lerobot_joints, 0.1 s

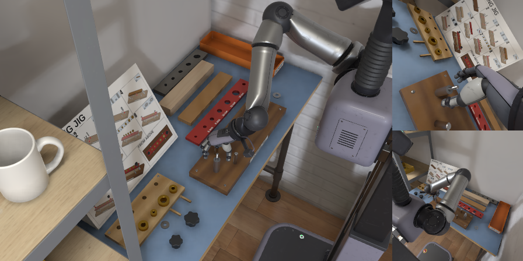R joints 113 3 61 120 57 64 -65, 376 129 97, 0 0 -100, 96 26 0, 54, tips 13 6 106, 19 73 107, 5 71 107, -9 33 70. Torso joints 807. Base. Camera 54 883 1113, 31 -60 -74, -88 -47 0
{"j1.pos": 113.1, "j2.pos": 2.7, "j3.pos": 60.7, "j4.pos": 119.6, "j5.pos": 57.0, "j6.pos": 64.5, "j7.pos": -65.5, "grip.pos": 67, "thumb_x.pos": 12.6, "thumb_y.pos": 5.7, "thumb_z.pos": 106.1, "index_x.pos": 19.4, "index_y.pos": 73.5, "index_z.pos": 107.0, "middle_x.pos": 5.0, "middle_y.pos": 71.3, "middle_z.pos": 106.6, "ring_x.pos": -8.8, "ring_y.pos": 32.6, "ring_z.pos": 70.3, "t1.pos": 806.9, "forward.pos": 0.0, "left.pos": 0.0, "turn_left.pos": 0.0}

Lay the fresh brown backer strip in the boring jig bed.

{"j1.pos": 113.0, "j2.pos": 2.7, "j3.pos": 60.7, "j4.pos": 119.6, "j5.pos": 57.0, "j6.pos": 64.5, "j7.pos": -65.4, "grip.pos": 99, "thumb_x.pos": 12.6, "thumb_y.pos": -10.4, "thumb_z.pos": 102.9, "index_x.pos": 17.5, "index_y.pos": 89.1, "index_z.pos": 104.0, "middle_x.pos": 3.4, "middle_y.pos": 88.9, "middle_z.pos": 105.1, "ring_x.pos": -10.3, "ring_y.pos": 82.0, "ring_z.pos": 103.7, "t1.pos": 806.9, "forward.pos": 0.0, "left.pos": 0.1, "turn_left.pos": 0.0}
